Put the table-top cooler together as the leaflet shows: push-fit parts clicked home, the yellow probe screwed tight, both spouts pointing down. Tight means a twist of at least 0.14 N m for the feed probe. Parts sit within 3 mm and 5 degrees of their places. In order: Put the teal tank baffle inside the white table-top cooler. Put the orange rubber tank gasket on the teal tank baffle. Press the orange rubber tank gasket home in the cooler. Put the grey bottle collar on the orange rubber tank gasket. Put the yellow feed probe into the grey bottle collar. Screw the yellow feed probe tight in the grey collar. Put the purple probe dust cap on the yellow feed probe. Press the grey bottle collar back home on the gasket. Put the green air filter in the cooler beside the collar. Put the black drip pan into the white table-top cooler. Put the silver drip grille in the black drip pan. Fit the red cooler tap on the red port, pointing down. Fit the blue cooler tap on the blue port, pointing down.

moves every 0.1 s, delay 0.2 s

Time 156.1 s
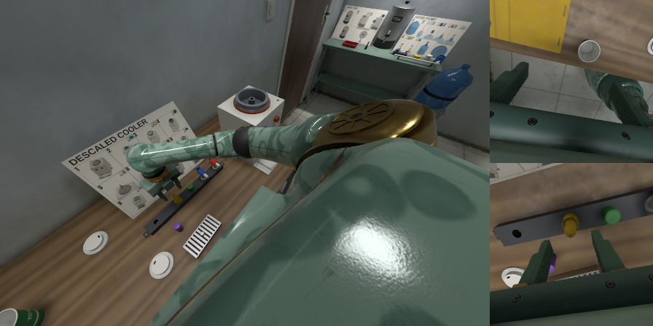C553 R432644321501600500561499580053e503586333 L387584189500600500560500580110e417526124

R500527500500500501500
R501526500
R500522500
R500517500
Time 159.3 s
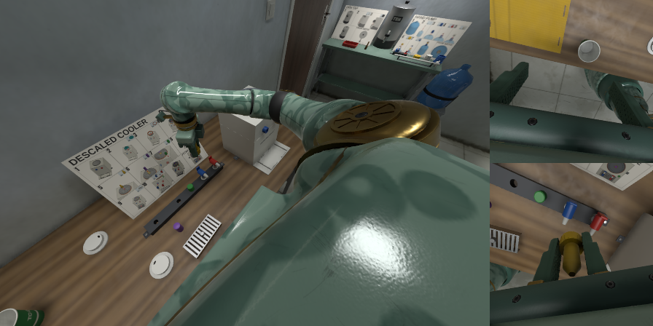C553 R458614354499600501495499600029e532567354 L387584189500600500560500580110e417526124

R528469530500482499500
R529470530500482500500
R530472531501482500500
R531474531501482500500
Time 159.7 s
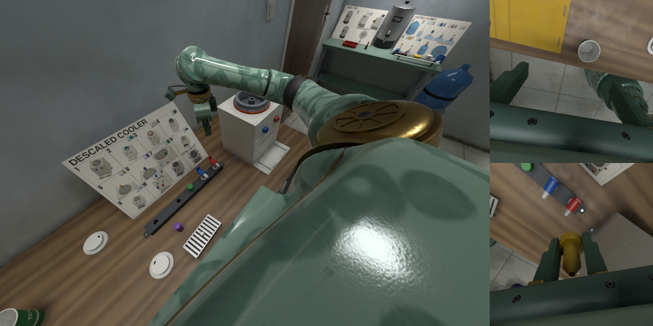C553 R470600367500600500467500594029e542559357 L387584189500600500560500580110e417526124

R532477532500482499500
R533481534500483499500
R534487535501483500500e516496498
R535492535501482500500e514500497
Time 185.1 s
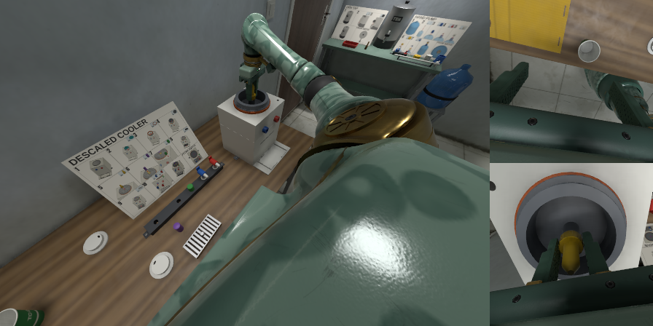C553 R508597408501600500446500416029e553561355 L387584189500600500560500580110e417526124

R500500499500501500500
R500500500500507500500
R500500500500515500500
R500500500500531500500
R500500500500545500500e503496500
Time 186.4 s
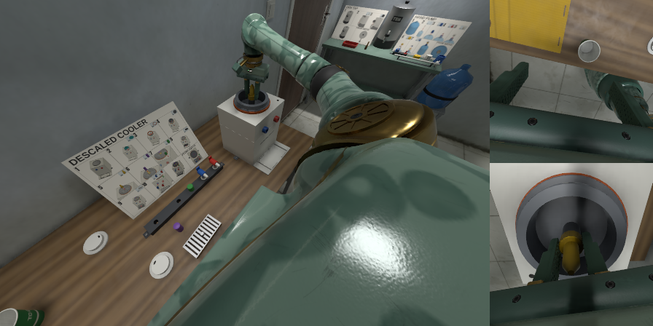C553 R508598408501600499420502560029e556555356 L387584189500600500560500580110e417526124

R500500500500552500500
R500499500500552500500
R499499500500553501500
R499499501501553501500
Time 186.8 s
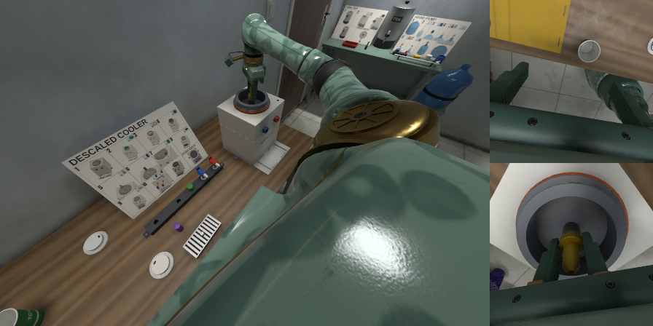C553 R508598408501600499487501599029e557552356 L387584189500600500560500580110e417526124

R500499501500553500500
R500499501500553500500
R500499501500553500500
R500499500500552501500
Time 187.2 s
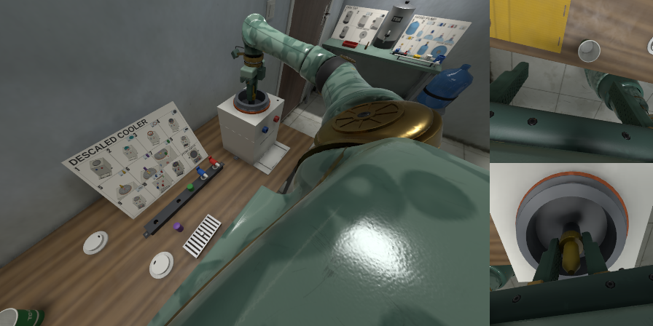C553 R508598408501600499563500578029e558550356 L387584189500600500560500580110e417526124

R500499500500553501500
R500499501500553500500
R500499501500553500500
R500499501500549500500
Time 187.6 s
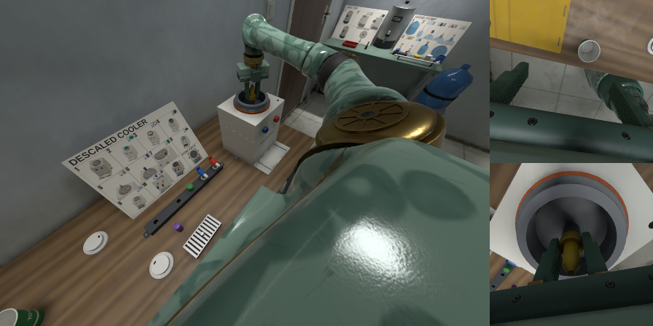C553 R508598408501600499600499510029e558548357 L387584189500600500560500580110e417526124

R500499500500531501500
hold
R500499500501501500500
hold
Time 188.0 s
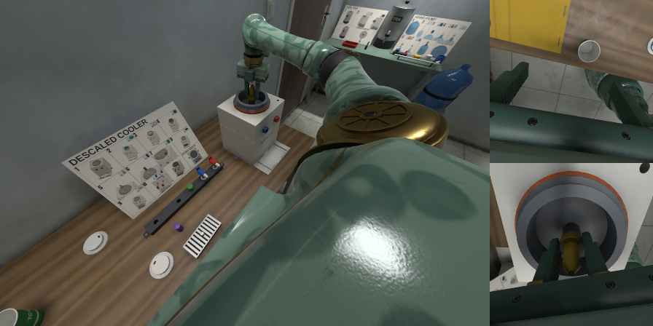C553 R508598408500600499593499463029e559548356 L387584189500600500560500580110e417526124

R499499500500500500500
hold
hold
R500499500500506500493
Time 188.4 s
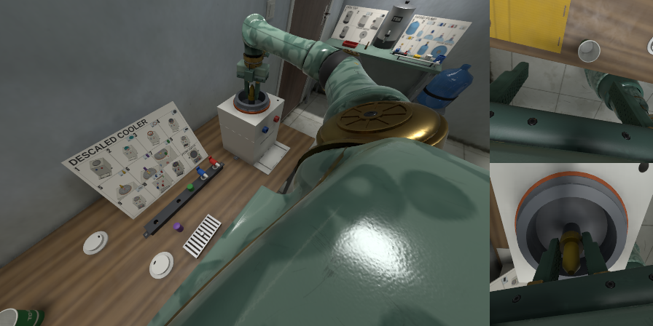C553 R508598408501600500593499463029e559548357 L387584189500600500560500580110e417526124

R500499501500513500500
R500499501500516500500
R499499501500516500500
R499499501500516501500
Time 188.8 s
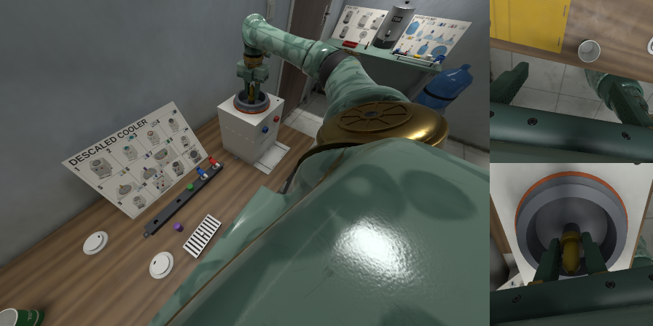C553 R508598408501600500586499449029e559547357 L387584189500600500560500580110e417526124

R499499501500515501500
R499499501500510500500
hold
hold
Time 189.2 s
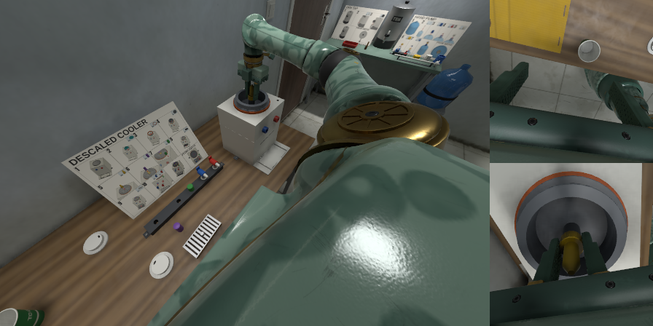C553 R508598408501600500575499434029e558547357 L387584189500600500560500580110e417526124

R499499501501501500490
R499499501501501500520
hold
hold
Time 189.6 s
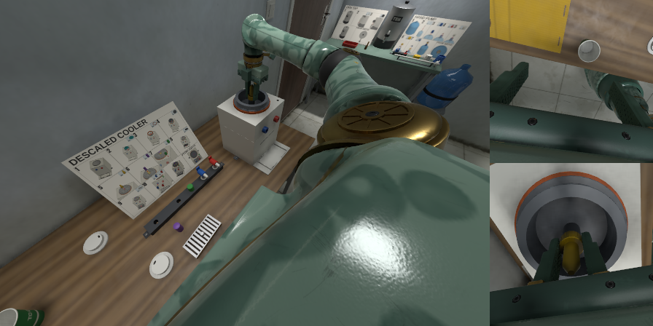C553 R508598408501600500574499433046e559547357 L387584189500600500560500580110e417526124

hold
hold
hold
hold
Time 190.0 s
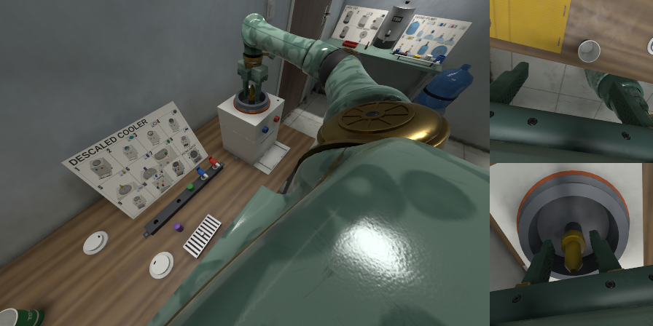C553 R507597408501600500574500433049e559547357 L387584189500600500560500580110e417526124

R500489500
R500476500
R500467499
R499465497499499500500
R495466490499495500500
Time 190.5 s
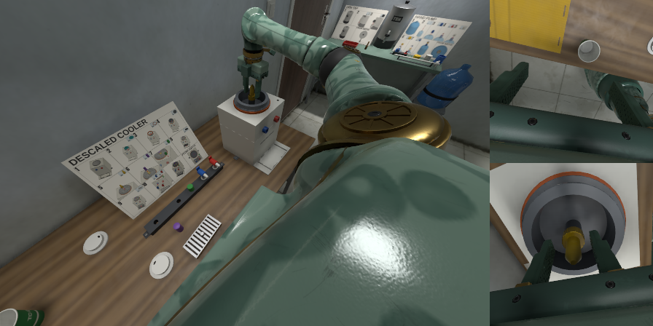C553 R507591408501600501574500433049e558545357 L387584189500600500560500580110e417526124

R488470481500491500500
R481478468500487500500
R475487458499484500500
R473496454499483500500
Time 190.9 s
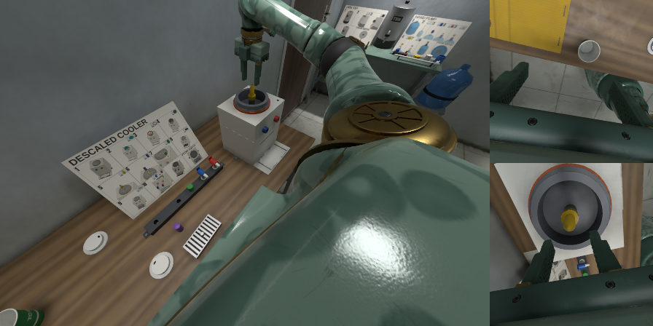C553 R504577402500600501580500440049e558541357 L387584189500600500560500580110e417526124

R473504453499482500500
R473511453499482500500
R474516455499482500500
R474521456499482500500e487514502
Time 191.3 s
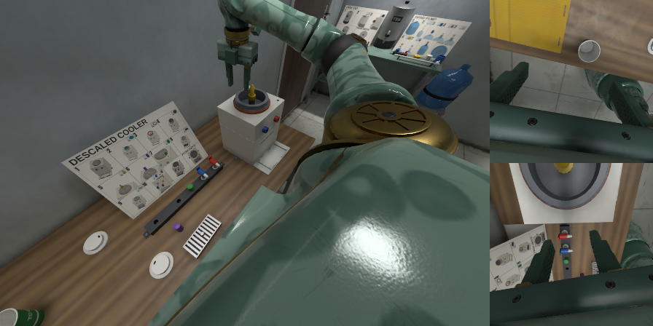C553 R492576383500600501593500463049e557541358 L387584189500600500560500580110e417526124

R475525458499483500500e484517502
R476529459499483500500e483519501
R477531461499483500500
R478533462500483500500
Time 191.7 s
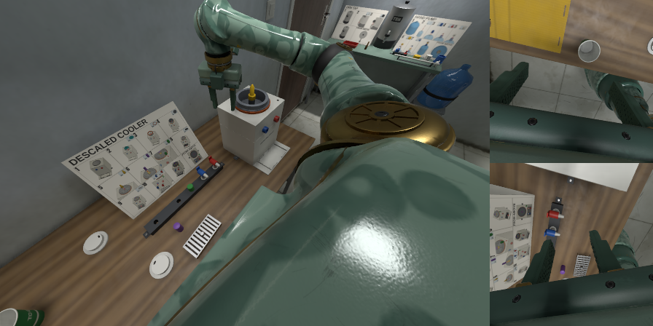C553 R481585364501600501599499488049e551548358 L387584189500600500560500580110e417526124

R479534463500484501500
R479535465499484501500
R480535465499484500500
R480536465500485500500e476531490
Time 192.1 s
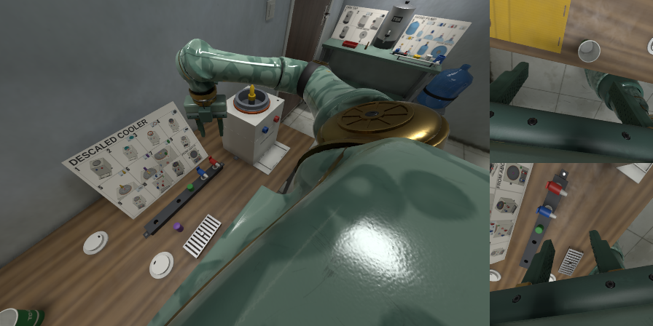C553 R472600348500600500599500513049e542558357 L387584189500600500560500580110e417526124

R480536466500485501500
R480536466500485501500
R480537466500485500500
R479536466500485500500
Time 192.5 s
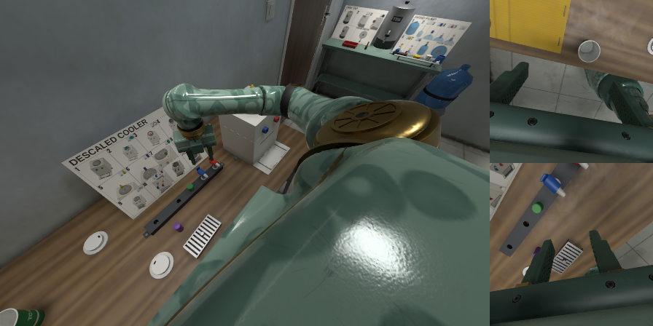C553 R463616333500600500593500536049e531571352 L387584189500600500560500580110e417526124

R479536465500485501500e477531477
R479534465500485501500e478530474
R479533465500486501500
R478532464500486501500
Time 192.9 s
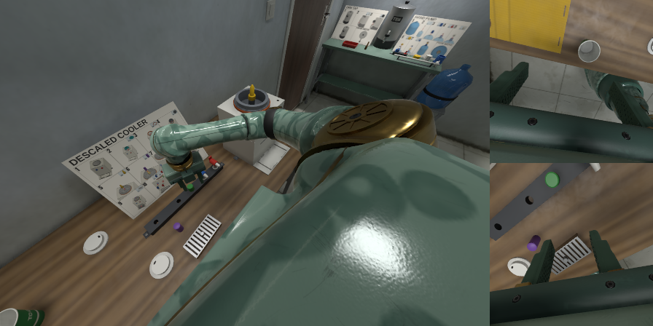C553 R454632317501600499583500556049e520584342 L387584189500600500560500580110e417526124

R478530465500486501500
R480525468500488501500
R483519472501490501500
R487513479501492501500
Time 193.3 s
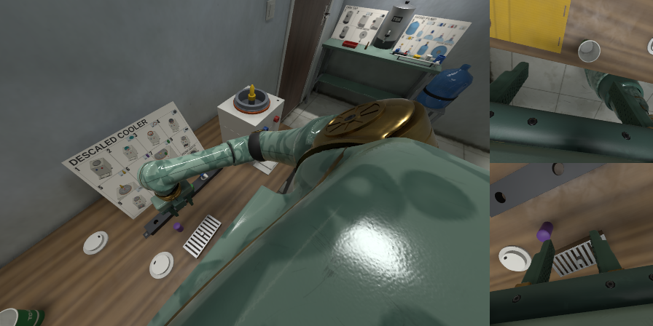C553 R444646302500600499569500572049e510592331 L387584189500600500560500580110e417526124

R492509486500495500500
R496504494
R499501498
R500500500500500501500
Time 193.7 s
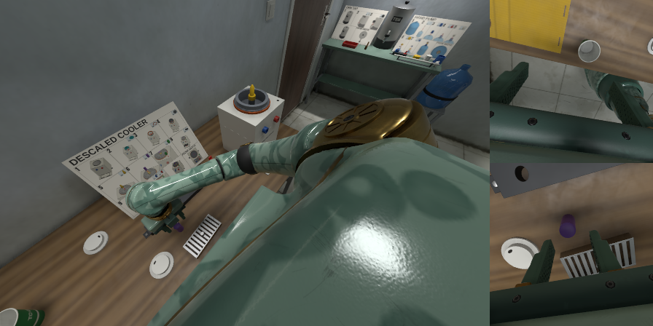C553 R439651293501600500561500579049e505594325 L387584189500600500560500580110e417526124

hold
R500499501
hold
hold
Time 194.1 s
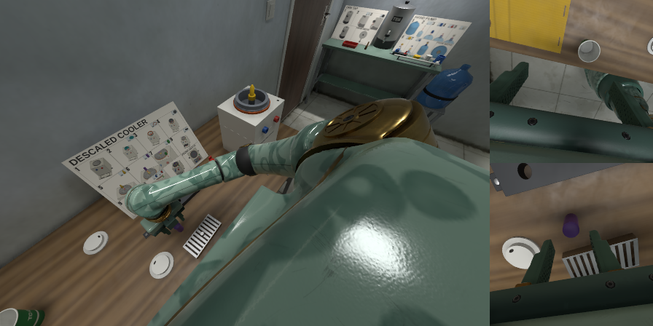C553 R439651293500600500561500579049e505594325 L387584189500600500560500580110e417526124

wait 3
R497509503
R495518505
R497523503
R499523501
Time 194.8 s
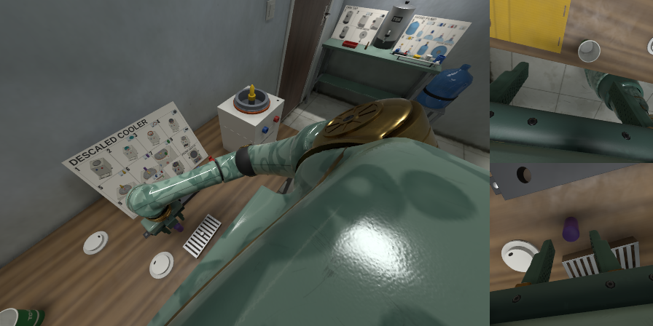C553 R438655295500600500561500579049e505595324 L387584189500600500560500580110e417526124

R500520500
R501515500
R501508500
hold
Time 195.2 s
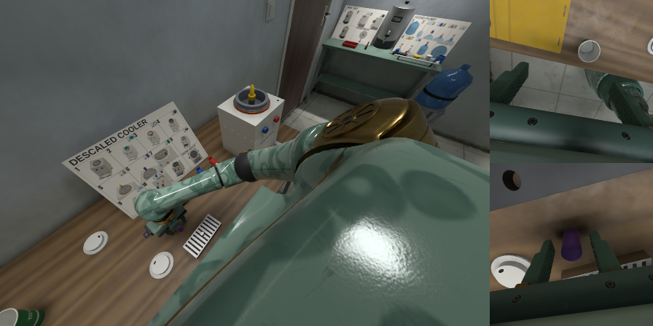C553 R438664295500600500561500579049e505597321 L387584189500600500560500580110e417526124

hold
R500500500500499500460
R500500500500499500460
R500499500500500500463
hold
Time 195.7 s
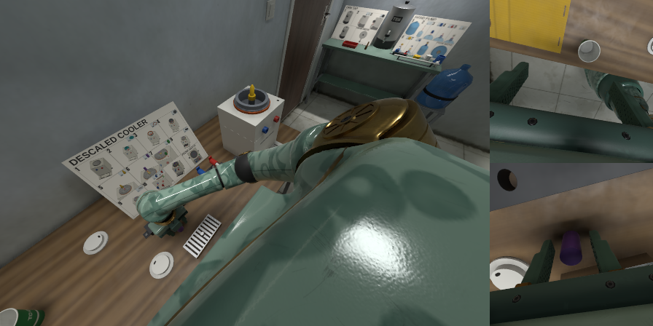C553 R438665295500600499561500580025e505597320 L387584189500600500560500580110e417526124

hold
hold
R501490501
R503480504
R509475514
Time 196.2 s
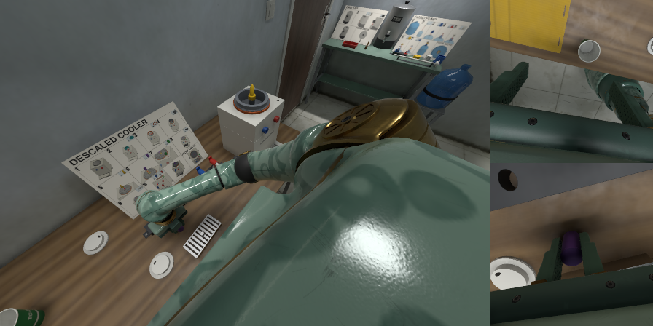C553 R438664295500600500561500579024e505597321 L387584189500600500560500580110e417526124

R515473525500501500500
R519470533
R522469535
R522468536
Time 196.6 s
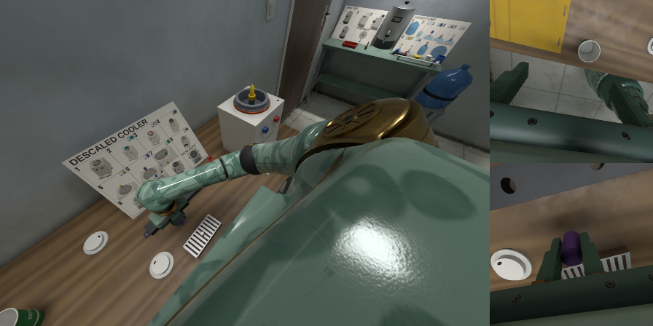C553 R442653302499600500561501579024e512593331 L387584189500600500560500580110e417526124

R522468537500501499500
R523469537
R523469537
R523469536e525479520
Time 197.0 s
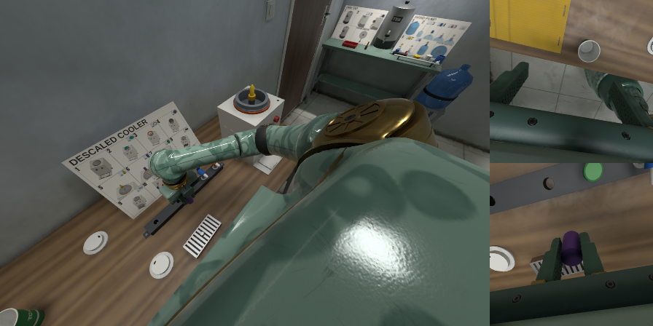C553 R452639318499600500562501578024e523584343 L387584189500600500560500580110e417526124

R522468536e525478517
R523468537e525476516
R523468537
R523468536
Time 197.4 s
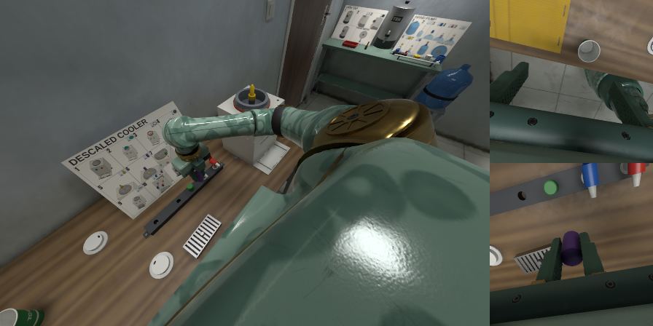C553 R461626334499600500562501578024e534574351 L387584189500600500560500580110e417526124

R522467536
R522468536
R523468536
R523468536
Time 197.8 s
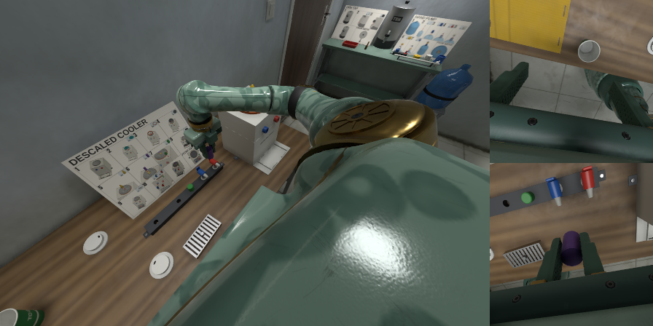C553 R471612350500600500562500578024e545563356 L387584189500600500560500580110e417526124

R523468536
R523468535
R523468536
R524468536501499500500
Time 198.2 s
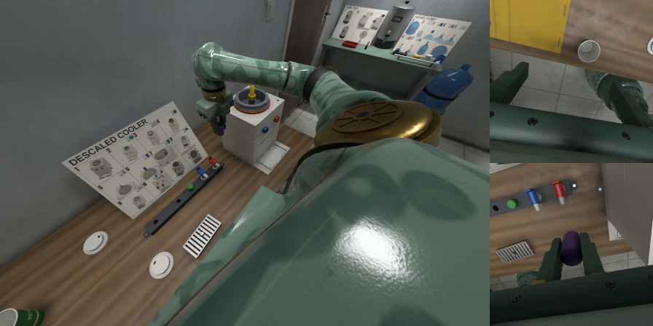C553 R481598366500600499562501578024e553553357 L387584189500600500560500580110e417526124

R524468536
R524470536
R524473536
R525476539e499494501
